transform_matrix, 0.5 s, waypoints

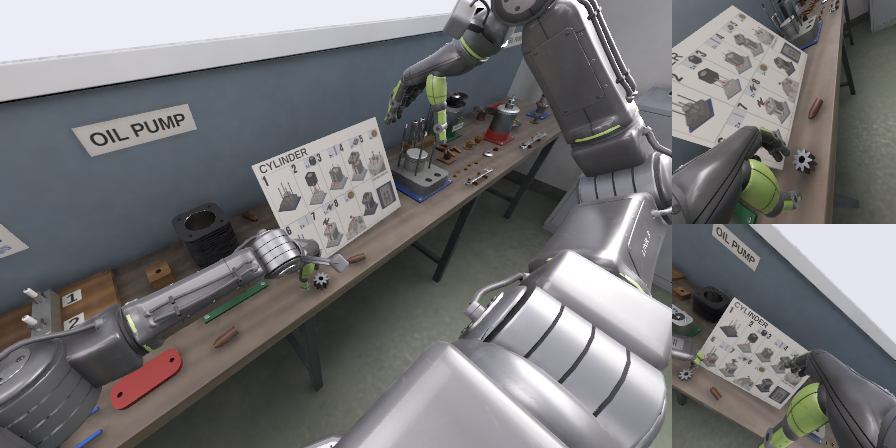R 363 -472 371, 0 0 -100, 100 0 0, 96, tips 15 -12 123, 21 106 124, 4 106 125, -13 107 122, -28 104 102. L 413 -243 54, -1 0 -100, -65 76 1, 47, tips 15 -16 125, 24 -78 125, 7 -78 125, -10 -40 66, -22 -39 59. Base. Head -39 43. Camera 86 -57 572, 56 -46 -69, -63 -77 0
right matrix: 0.000 1.000 -0.002 0.363 1.000 0.000 0.002 -0.472 0.002 -0.002 -1.000 0.371; gripper: 0.096; thumb: 0.015 -0.012 0.123; index: 0.021 0.106 0.124; middle: 0.004 0.106 0.125; ring: -0.013 0.107 0.122; little: -0.028 0.104 0.102
left matrix: -0.761 -0.649 -0.011 0.413 -0.649 0.761 0.001 -0.243 0.008 0.008 -1.000 0.054; gripper: 0.047; thumb: 0.015 -0.016 0.125; index: 0.024 -0.078 0.125; middle: 0.007 -0.078 0.125; ring: -0.010 -0.040 0.066; little: -0.022 -0.039 0.059
base: 0.000 0.000 0.000
head: -0.687 0.752

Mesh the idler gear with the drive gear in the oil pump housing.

right matrix: 0.000 1.000 -0.001 0.363 1.000 0.000 0.001 -0.471 0.001 -0.001 -1.000 0.371
left matrix: -0.783 -0.622 -0.009 0.410 -0.622 0.783 0.005 -0.250 0.004 0.010 -1.000 0.050; middle: 0.006 -0.077 0.125; little: -0.021 -0.040 0.059
